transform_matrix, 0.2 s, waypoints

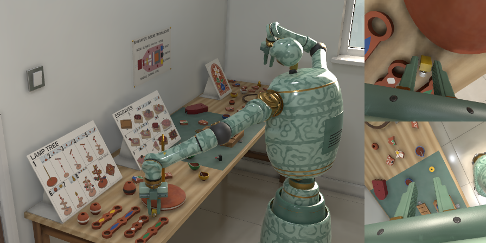R 456 -334 379, 20 -17 -97, -98 1 -20, 29. L 226 787 26, -2 1 -100, -69 -72 1, 25. Base. Camera -973 1906 1079, 63 -68 -38, -73 -68 1
right matrix: -0.044 -0.979 0.197 0.456 -0.985 0.010 -0.171 -0.334 0.166 -0.201 -0.965 0.379; gripper: 0.029
left matrix: 0.719 -0.694 -0.018 0.226 -0.694 -0.719 0.007 0.787 -0.017 0.007 -1.000 0.026; gripper: 0.025
base: 0.000 0.000 0.000

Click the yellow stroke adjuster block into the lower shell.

right matrix: -0.044 -0.979 0.197 0.456 -0.985 0.010 -0.171 -0.334 0.165 -0.201 -0.965 0.379
left matrix: 0.722 -0.692 -0.014 0.226 -0.692 -0.722 0.007 0.787 -0.015 0.005 -1.000 0.025; gripper: 0.011
